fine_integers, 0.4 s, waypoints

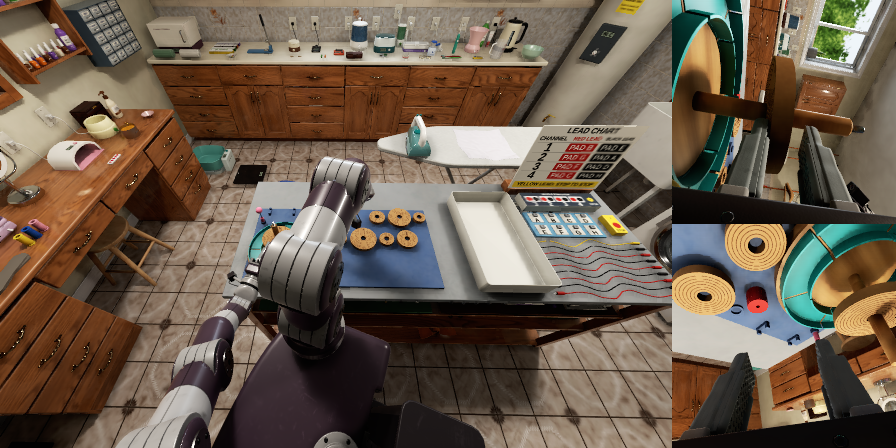R 210 -576 205, 61 -10 -79, 25 96 7, 54. L 345 -415 123, 7 -100 0, 1 0 100, 28. Base. Head -69 52. Camera -33 -74 850, 22 -57 -79, -93 -36 0
20980,-57580,20539,3470,24568,-166,5364,34474,-41511,12348,15700,571,483,2816,0,0,0,-12073,9084

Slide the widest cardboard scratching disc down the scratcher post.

12015,-62214,13889,6594,23994,-1221,5364,34510,-41448,10274,18259,595,423,2809,4,4,1,-12048,9085
